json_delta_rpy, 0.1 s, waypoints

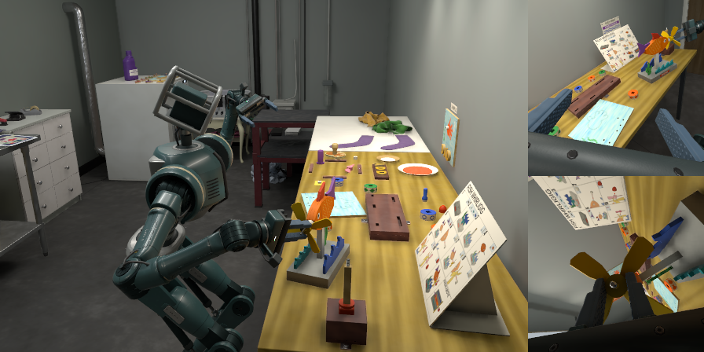R 459 -383 178, 75 63 -19, -32 10 -94, 27. L 253 327 341, 69 -67 -27, -71 -55 -44, 110. Base. Camera 531 -1504 709, -15 94 -32, 99 14 -3

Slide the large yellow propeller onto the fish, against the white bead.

{"right": {"position": {"x": 1.7, "y": 5.0, "z": 1.0}, "rotation": {"roll": 0.3, "pitch": -0.1, "yaw": 0.0}, "grip": 0.00}, "base": {"forward": -0.1, "left": 0.2, "turn_left": 0.0}}
